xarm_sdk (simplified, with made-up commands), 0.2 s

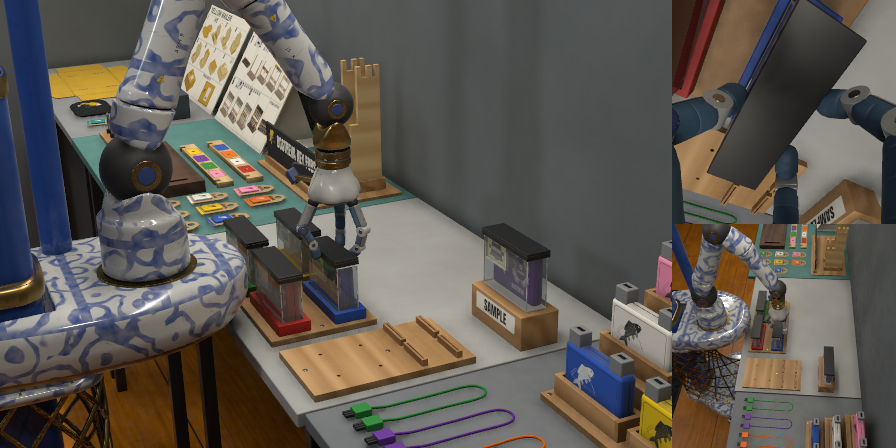R 384 -12 116, -1 0 -100, 100 0 -1, 50, tips 0 -36 147, 26 18 145, -27 18 145. Base. Camera -230 -1540 780, 35 87 -35, 92 -39 -4
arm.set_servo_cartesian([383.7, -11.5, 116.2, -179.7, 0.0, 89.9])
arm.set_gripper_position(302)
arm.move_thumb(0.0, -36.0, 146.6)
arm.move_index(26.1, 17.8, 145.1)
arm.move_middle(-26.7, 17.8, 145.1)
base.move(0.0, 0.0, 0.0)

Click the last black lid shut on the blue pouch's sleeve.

arm.set_servo_cartesian([383.5, -11.4, 116.1, -179.7, 0.0, 90.0])
arm.set_gripper_position(212)
arm.move_thumb(0.0, -21.5, 142.6)
arm.move_index(19.9, 8.9, 143.2)
arm.move_middle(-20.0, 8.8, 143.1)
base.move(0.1, 0.0, 0.0)
